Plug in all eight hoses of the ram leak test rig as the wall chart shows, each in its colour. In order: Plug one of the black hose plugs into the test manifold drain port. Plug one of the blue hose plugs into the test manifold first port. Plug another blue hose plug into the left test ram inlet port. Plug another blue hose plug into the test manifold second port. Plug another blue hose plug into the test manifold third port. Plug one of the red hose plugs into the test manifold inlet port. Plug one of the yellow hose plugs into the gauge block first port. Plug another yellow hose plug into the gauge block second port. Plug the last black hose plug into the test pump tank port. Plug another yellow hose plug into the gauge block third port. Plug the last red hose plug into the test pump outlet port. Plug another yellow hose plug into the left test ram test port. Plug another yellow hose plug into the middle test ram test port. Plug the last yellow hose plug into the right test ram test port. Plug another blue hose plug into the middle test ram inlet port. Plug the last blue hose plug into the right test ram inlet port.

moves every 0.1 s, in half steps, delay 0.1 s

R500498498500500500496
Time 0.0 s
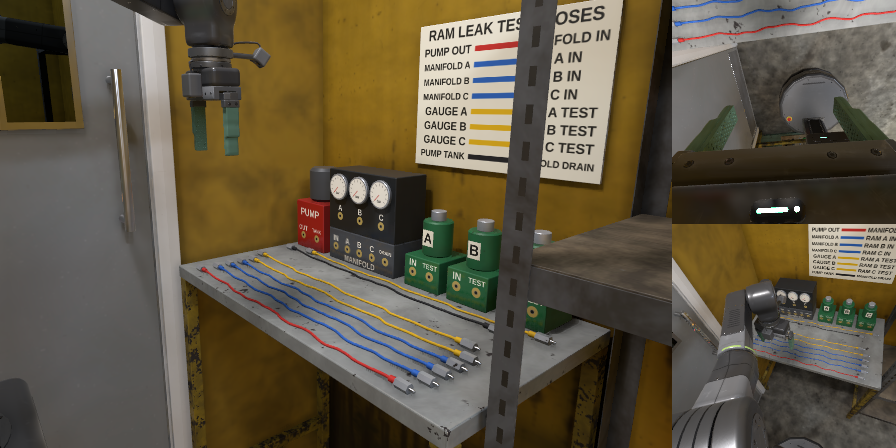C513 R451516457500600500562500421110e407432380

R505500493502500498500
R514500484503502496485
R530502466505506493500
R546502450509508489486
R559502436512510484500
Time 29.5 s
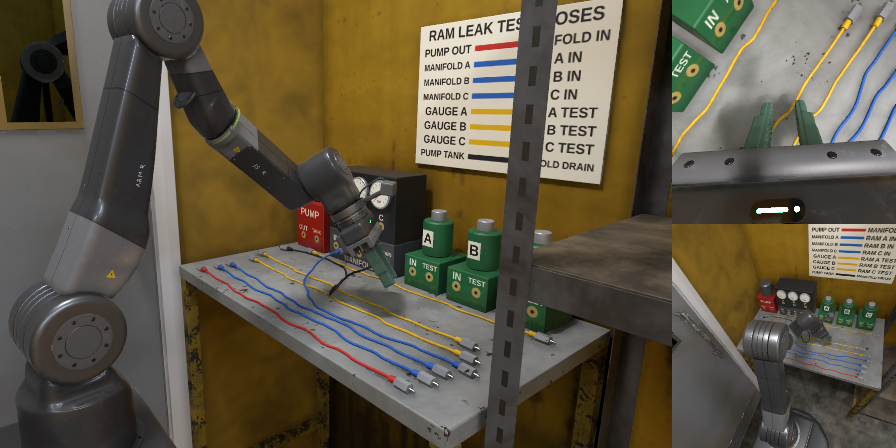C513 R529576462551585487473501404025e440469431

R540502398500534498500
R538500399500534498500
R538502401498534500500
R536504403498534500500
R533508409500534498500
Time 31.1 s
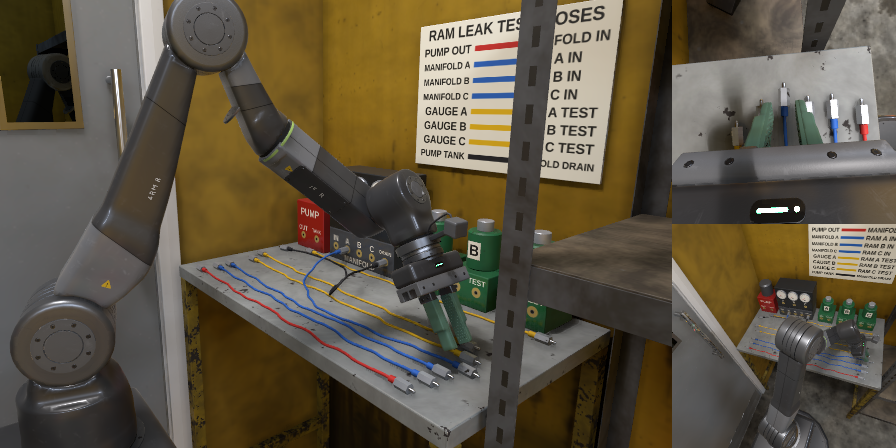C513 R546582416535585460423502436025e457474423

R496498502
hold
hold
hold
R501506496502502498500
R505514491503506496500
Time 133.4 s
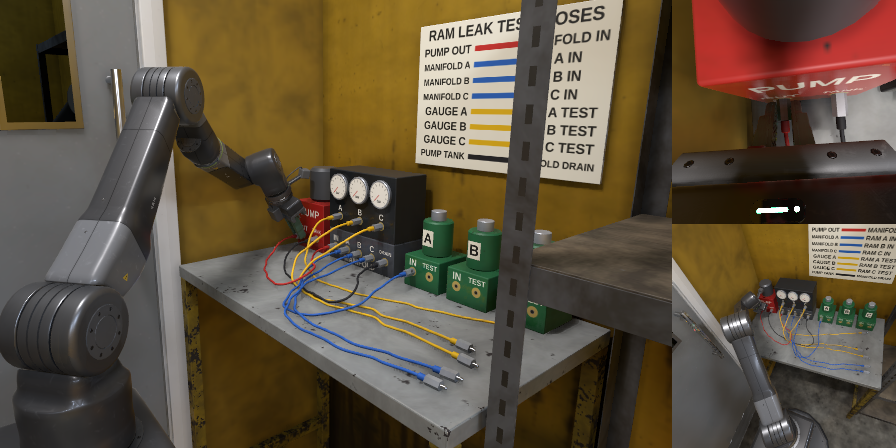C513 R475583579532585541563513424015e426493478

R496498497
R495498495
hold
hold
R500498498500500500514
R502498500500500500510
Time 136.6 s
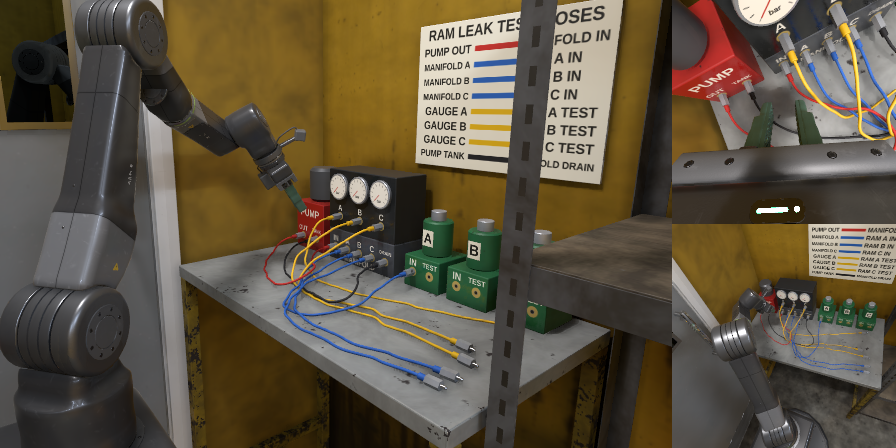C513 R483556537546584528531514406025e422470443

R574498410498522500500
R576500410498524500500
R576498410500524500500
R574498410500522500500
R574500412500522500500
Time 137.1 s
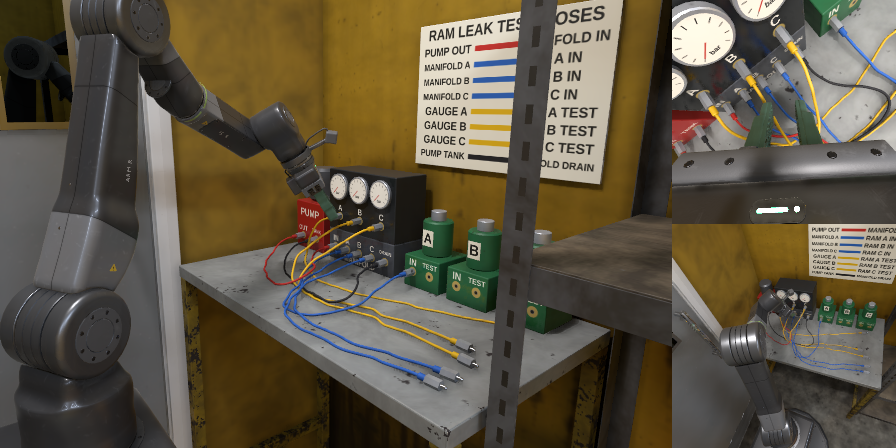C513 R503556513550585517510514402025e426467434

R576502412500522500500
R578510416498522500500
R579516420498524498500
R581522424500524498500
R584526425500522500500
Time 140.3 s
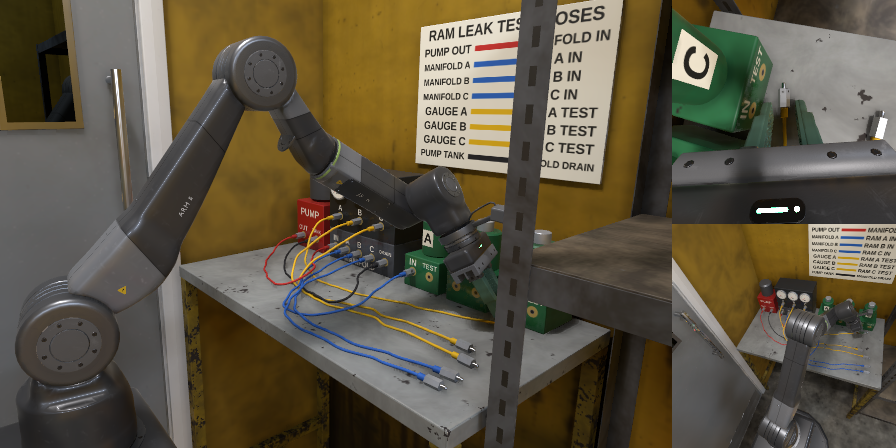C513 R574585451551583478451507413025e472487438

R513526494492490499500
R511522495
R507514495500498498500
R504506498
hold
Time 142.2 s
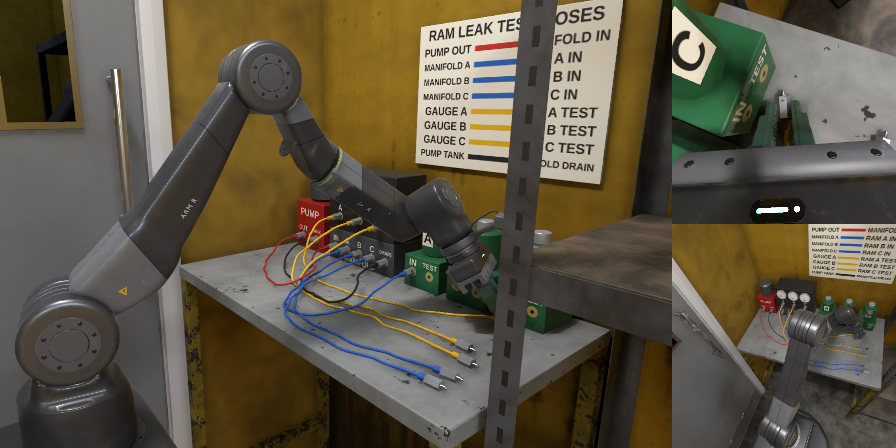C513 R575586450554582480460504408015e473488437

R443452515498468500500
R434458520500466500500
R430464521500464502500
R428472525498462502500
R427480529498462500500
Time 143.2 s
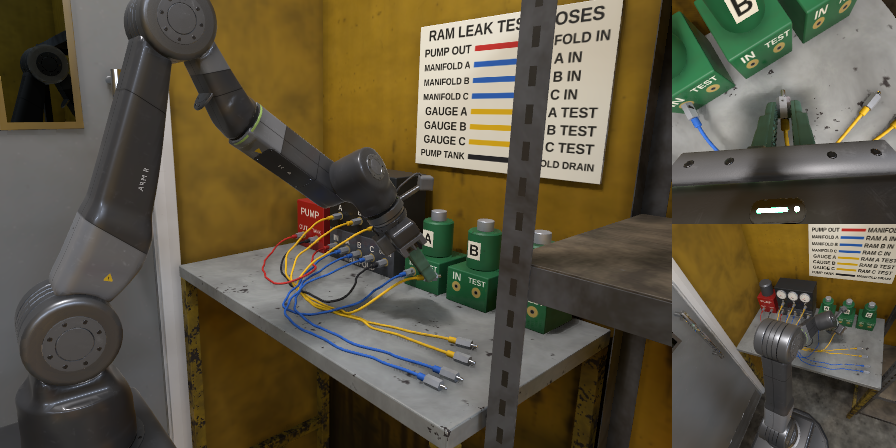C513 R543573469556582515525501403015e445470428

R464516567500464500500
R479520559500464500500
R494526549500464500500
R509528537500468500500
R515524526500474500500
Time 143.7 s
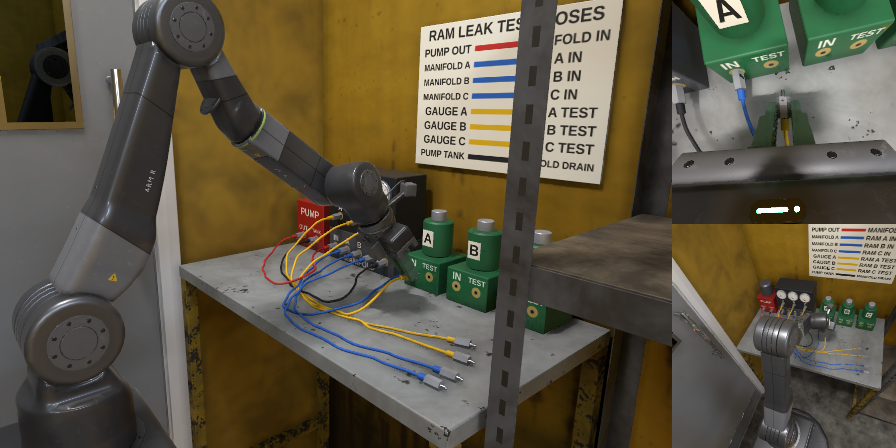C513 R538579485548582532555500417015e446472433

R516516516500484500500
R511508509498492500500
R504502503
hold
hold
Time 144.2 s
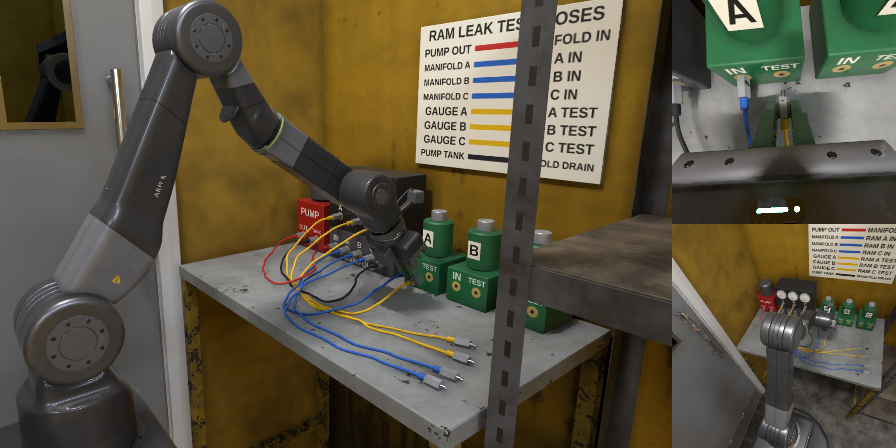C513 R541583488544582536564500423015e451475436

hold
hold
R500498498
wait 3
R504500503
R511500511500500502500
R516500514
R516498512
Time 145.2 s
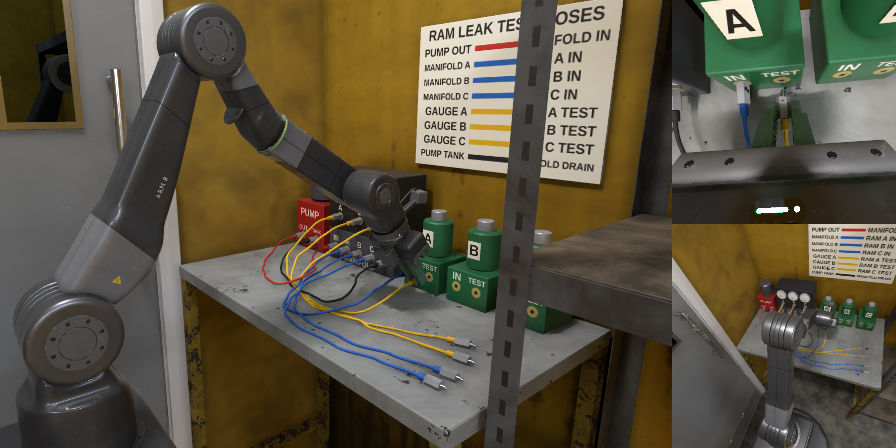C513 R543583490543583536564500423015e452476437

R516496512
R514498512
R516498512
R518498514
hold
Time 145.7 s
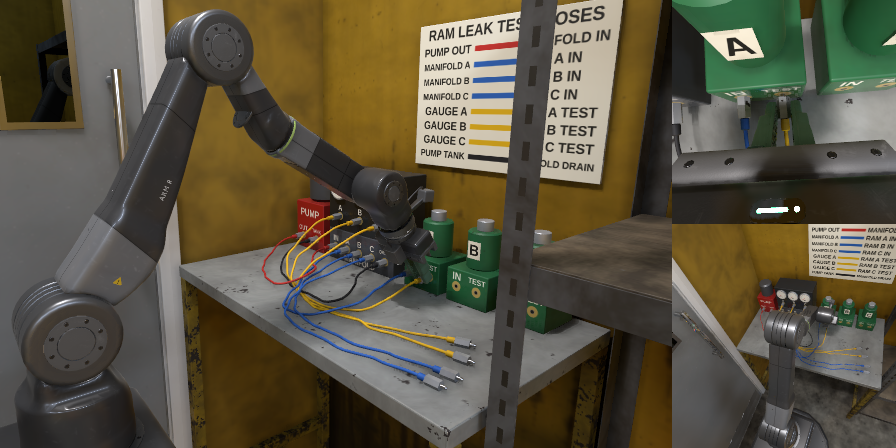C513 R547583492542583536564501423015e456478439

R511498509
hold
hold
R502498502
R495498495
R493498495
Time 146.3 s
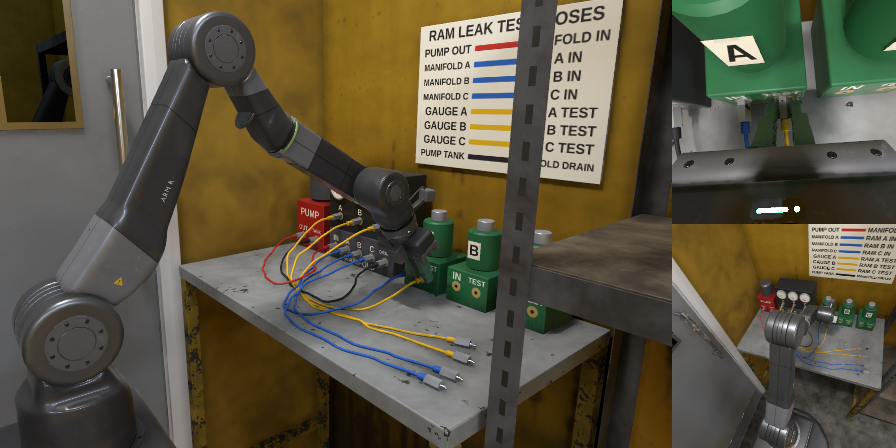C513 R547583492543583536564500423015e455478439

hold
R495498495
hold
R495498495500500500515
R498498496498500500510
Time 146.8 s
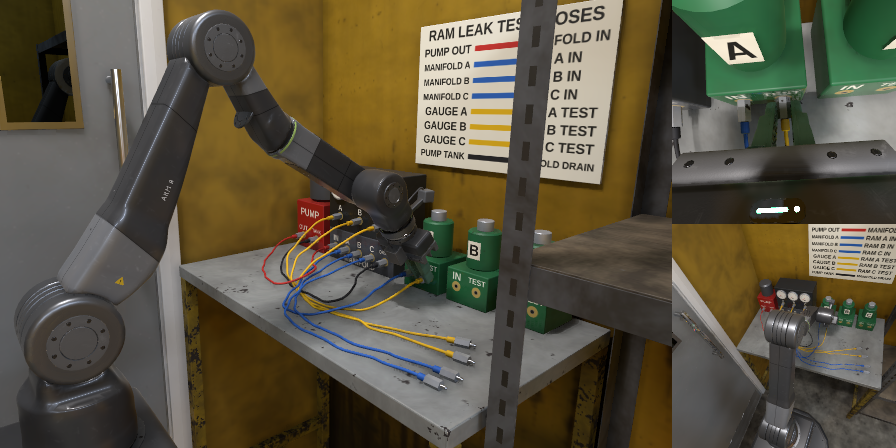C513 R547583492544582537564500423015e455478439

R498498498
hold
R498498498500500500500
hold
hold
hold
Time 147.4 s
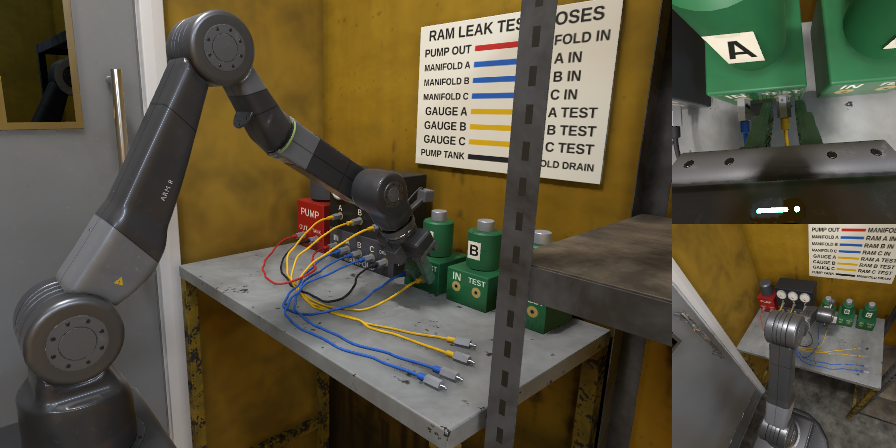C513 R547583492544583536564500423025e455478439

hold
R498492496
R493484493500502500500
R486472486500508500500
R481466480500516500500
R482462466500524500500
R486464453500532502500
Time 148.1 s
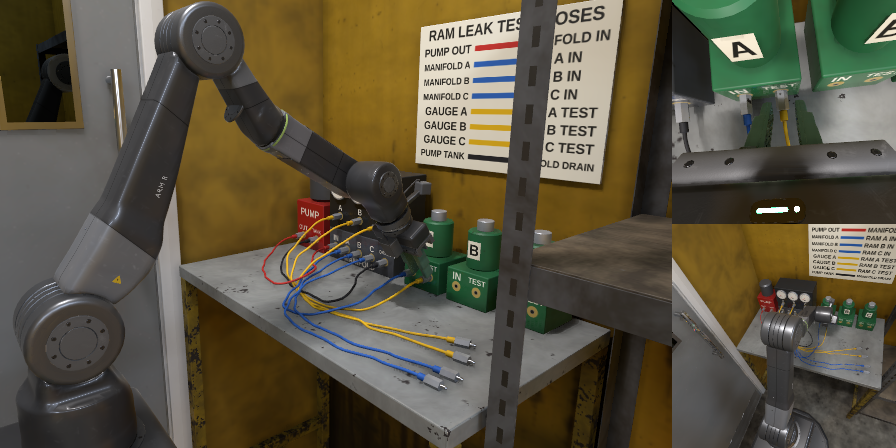C513 R544578490546583533559500419025e451475436

R496470438500536502500
R505478429498538500500
R509482422498538500500
R508482420500538500500
R510486420500536502500
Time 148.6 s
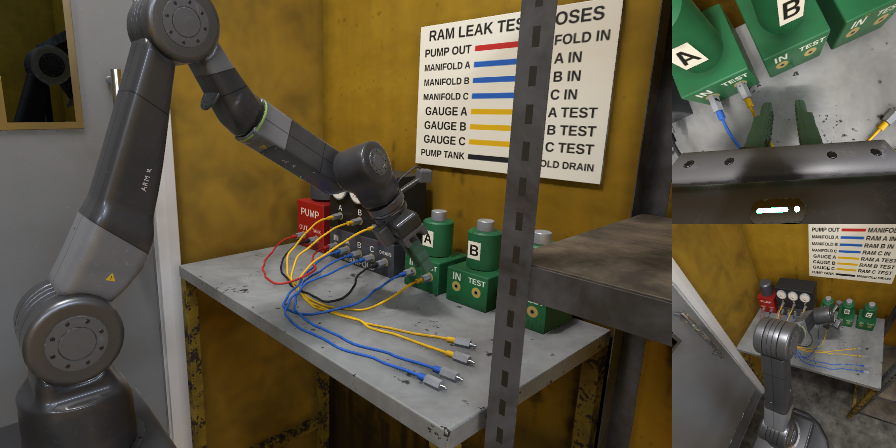C513 R544571473553583517530500405025e445471430

R510490420500536502500
R511498424500538500500
R509506428498538500500
R509518438498538502500
R506526447500538502500
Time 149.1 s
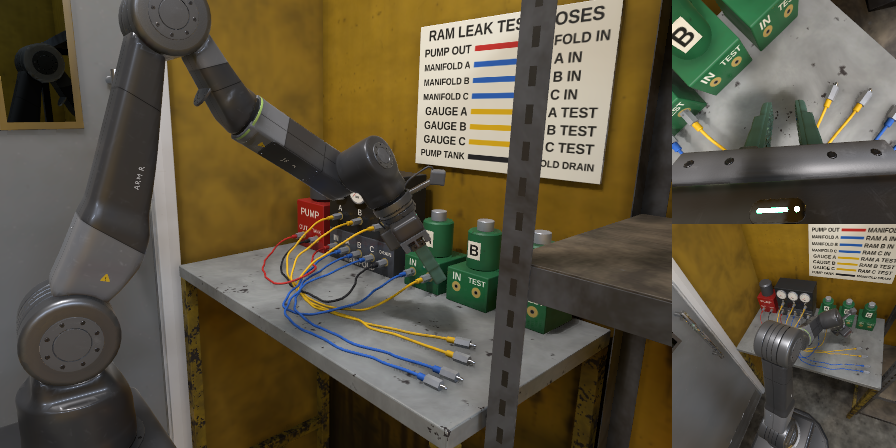C513 R546570453554584498496501400025e444469425

R504532453500538500500
R505534457500536500500
R504536463500534500500
R504532467500530500500
R501524476500522502500
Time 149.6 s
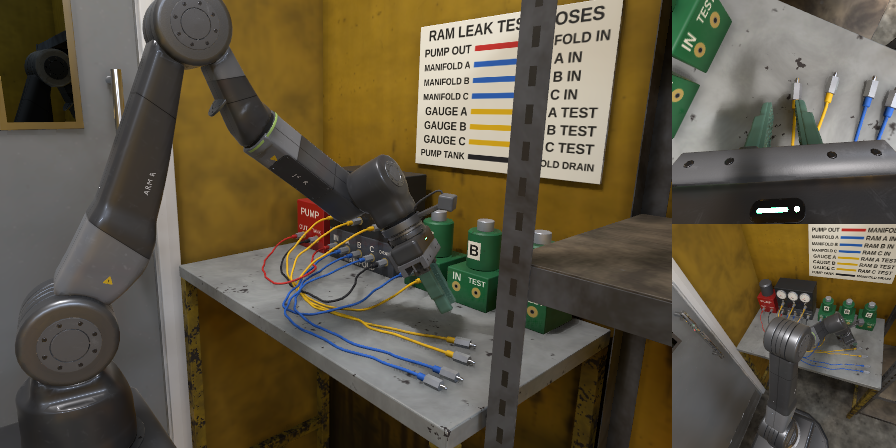C513 R548578440550585481463501407025e451472427

R500512484500514502500
R499504494500508500500
hold
R498498500
hold
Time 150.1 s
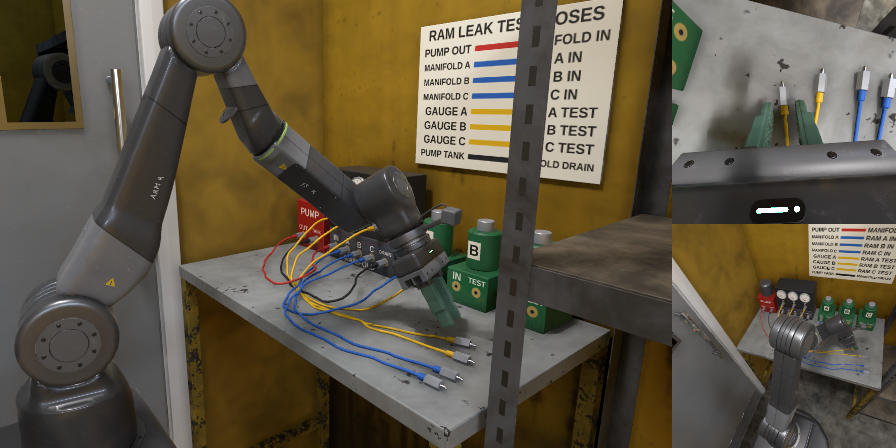C513 R549582437546585475451500413025e455474428

R498500498
R502506498
R507516495
R515526492
R517532490
R515528490
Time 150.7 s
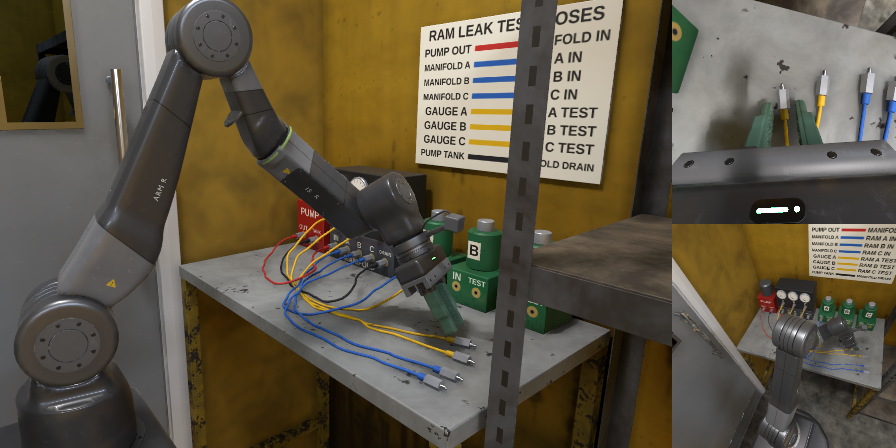C513 R551587436546585475451500413025e460477429

R509518493
hold
hold
hold
R498500500500500500475
hold
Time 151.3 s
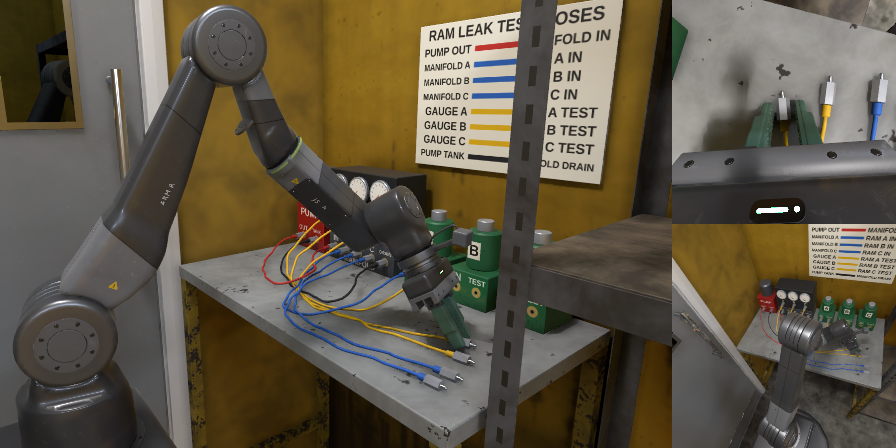C513 R553590434546585475451500413025e462478430

hold
hold
hold
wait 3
R498490500500498500500
R498484502500496500500
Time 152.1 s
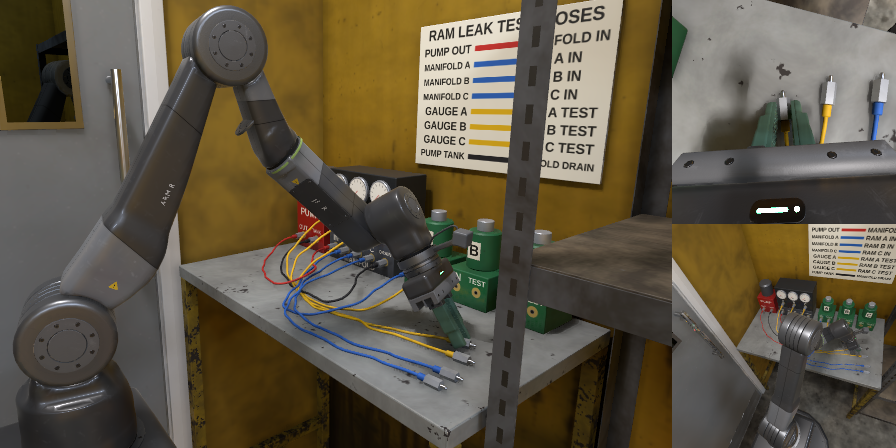C513 R553590435546585475452500413015e462478430

R499476508500490498500
R498470516500482498500
R497466525500474500500
R500468530500466500500
R500470532500462500500
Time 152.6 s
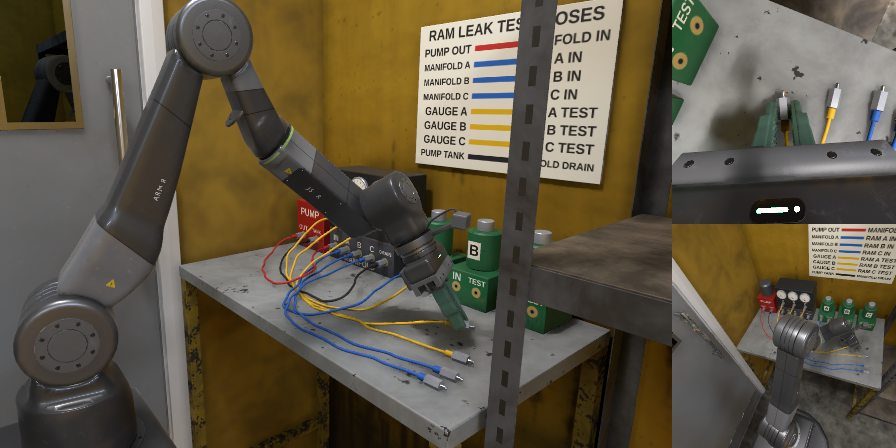C513 R553583439550585482466500406015e457475428

R498472534500462500500
R498472536500462500500
R499478538500462500500
R499488540500462500500
R499496542500462500500
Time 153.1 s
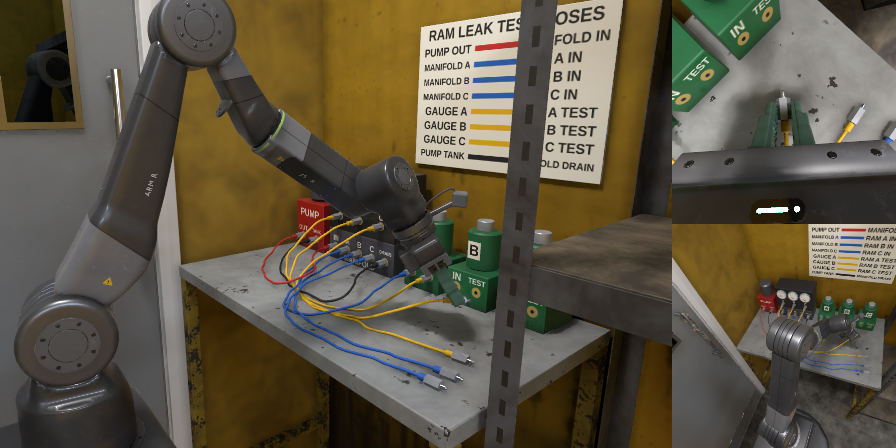C513 R553577449553585501501500400015e452473426

R499500544500462502500
R501504544500460502500
R503508540500460500500
R508510533500462500500
R511512525500462500500
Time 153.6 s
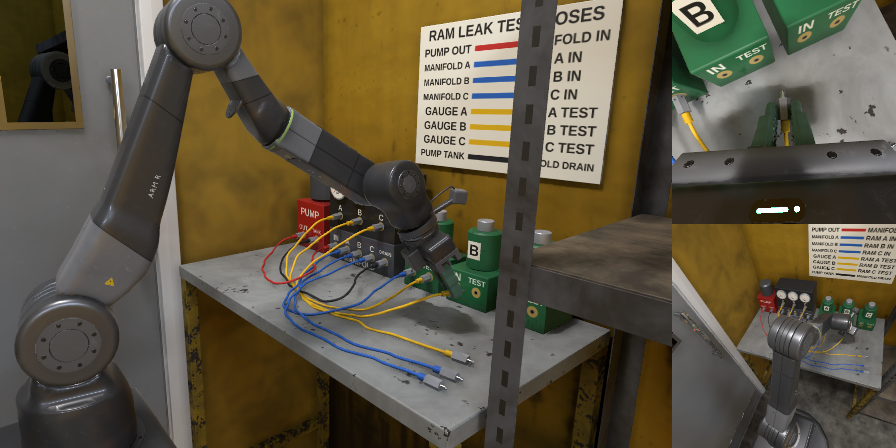C513 R554578460549585519537500407015e454474428

R514516518500462500500
R516516516502466500500
R516514514500474500500
R513508510500482500500
R509504507
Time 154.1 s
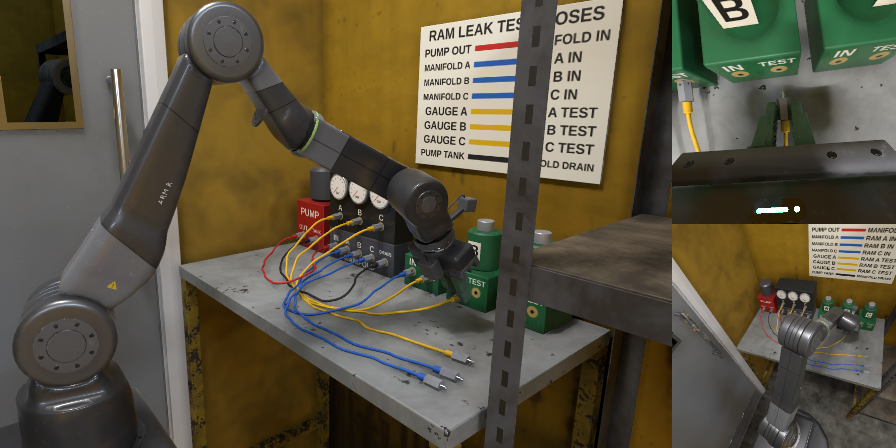C513 R559583465541585533562500421015e461477428

R502500504500496500500
hold
hold
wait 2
R505500505
R514500512498500500500
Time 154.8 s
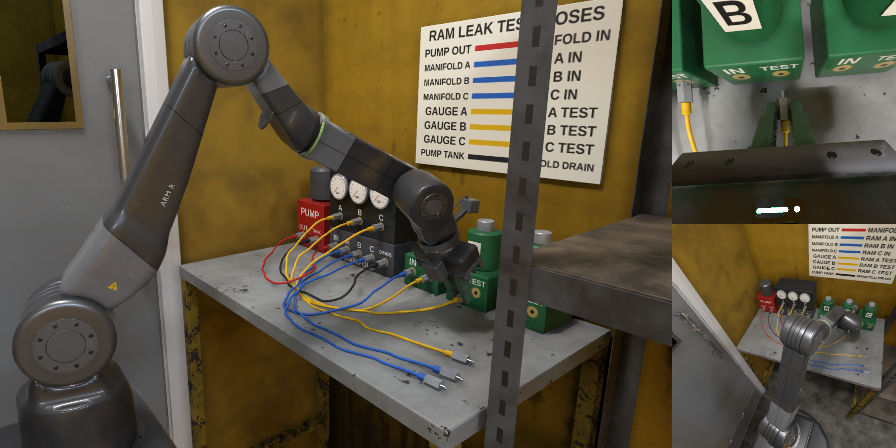C513 R560583466540585534564500423015e463479429

R516500516
R516498514
R514496512
R516496514
R516498514
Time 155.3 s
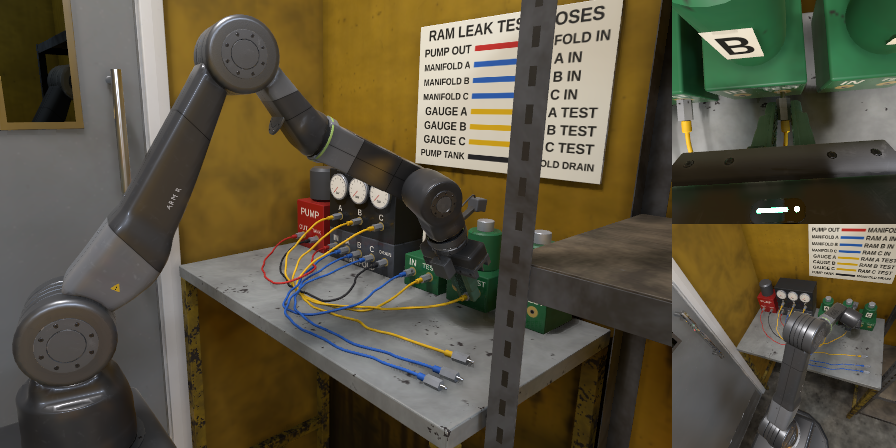C513 R564583470539586533564500423015e466481431

R516498514
R514498512
R509498509
hold
hold
R502498502
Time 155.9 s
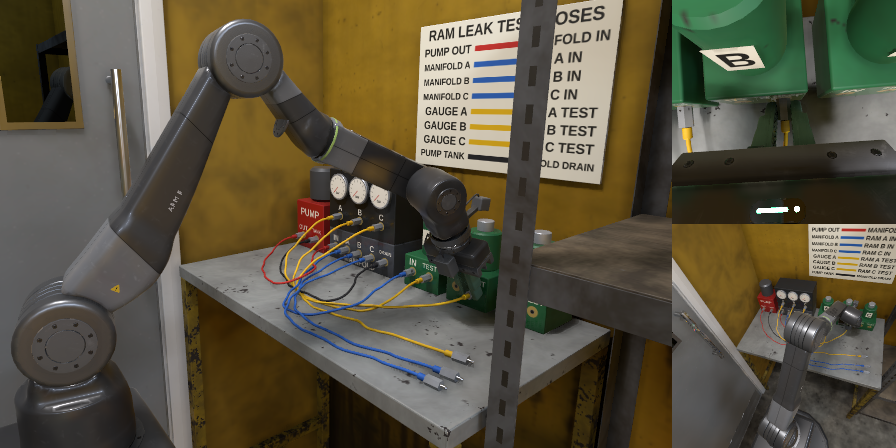C513 R565583471539586532564500423015e467482432

R496498497
R493498495
hold
hold
R496498499500500500515
R498498500500500502510
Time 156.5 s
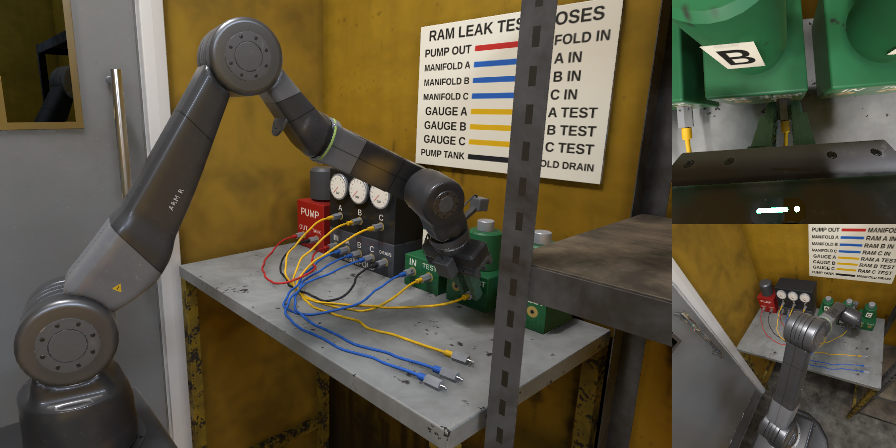C513 R565583471540585533564500423015e467481431

hold
hold
hold
hold
R500498500
hold
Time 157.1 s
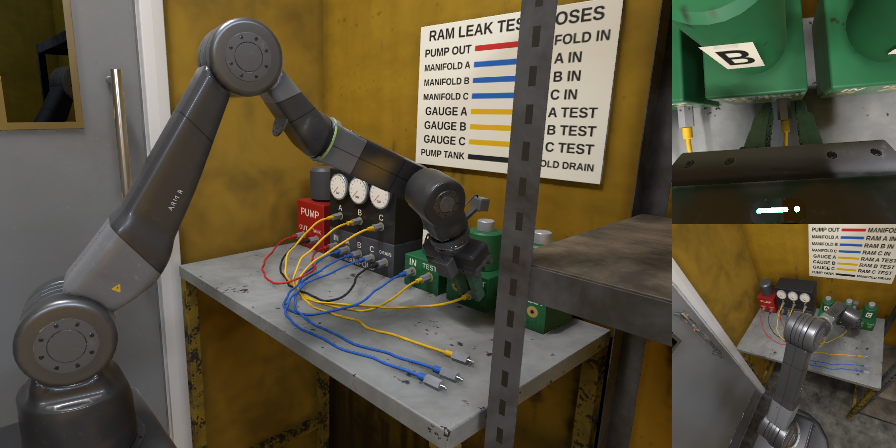C513 R565583471539586533564501423025e467482431

hold
hold
R494492497
R489484493500502498500
R482468484500510498500
R475456475500518500500
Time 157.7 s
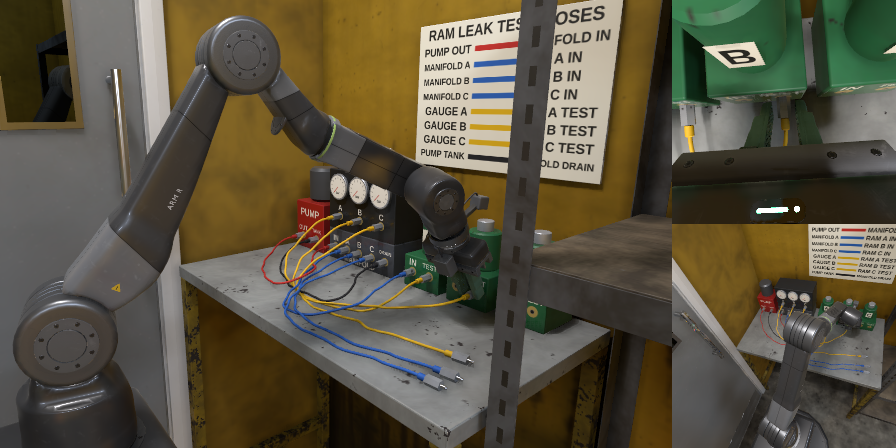C513 R564581470541585533563500422025e464479430

R467446460500526500500
R461442448500534500500
R458440439500538500500
R457440433500538500500
R457440427500540500500
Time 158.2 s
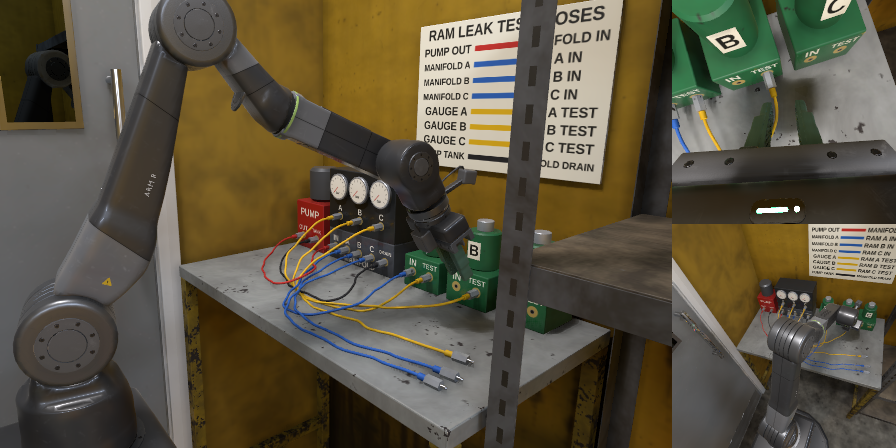C513 R555567457548585520538500408025e447470422

R459442426500540500500
R470448433500540500500
R483458442500540500500
R498480454498540500500
R510502465498540500500
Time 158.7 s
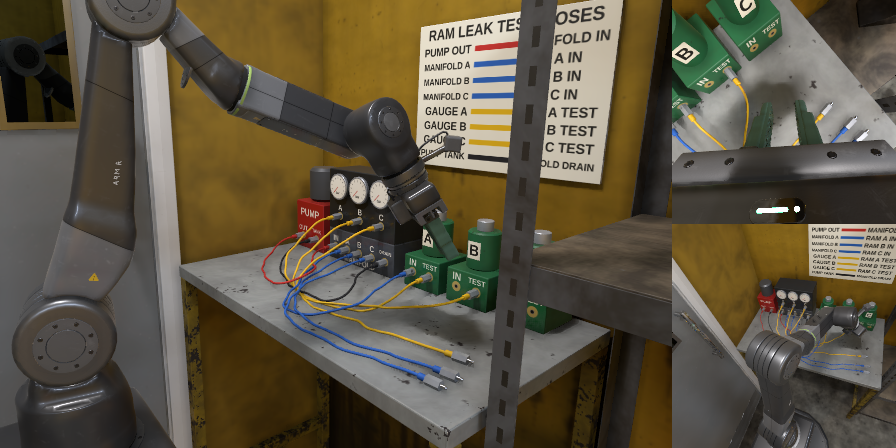C513 R547554441552585504506501400025e436466416

R511530474500538500500
R505550475500538498500
R497560474500540498500
R491562475500540500500
R489562473500540500500
